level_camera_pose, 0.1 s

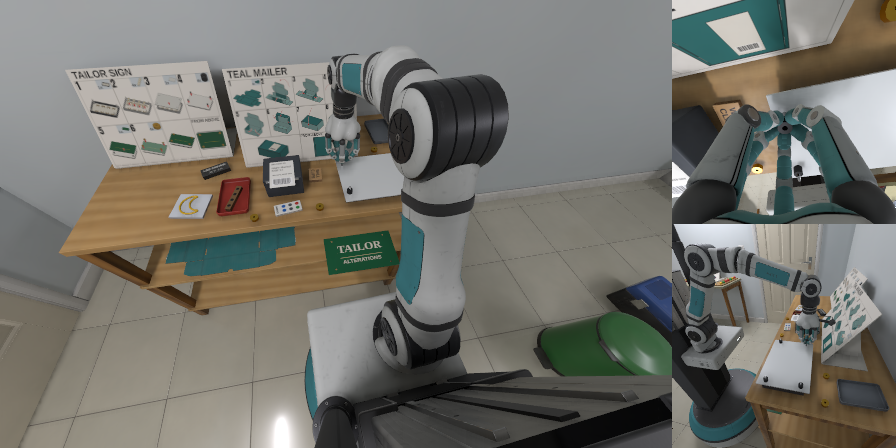R 21 492 618, 0 100 0, 56 1 -83, 13, tips 0 -14 146, 15 -5 146, 9 12 146, -8 11 146, -12 -4 147. Base. Head -11 55. Camera 1362, 0 82 57, 100 0 0
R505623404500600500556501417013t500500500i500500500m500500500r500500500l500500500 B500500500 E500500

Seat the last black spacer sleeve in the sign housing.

R505626404500600500556501417000t500507496i488504493m492491494r508492494l512504493
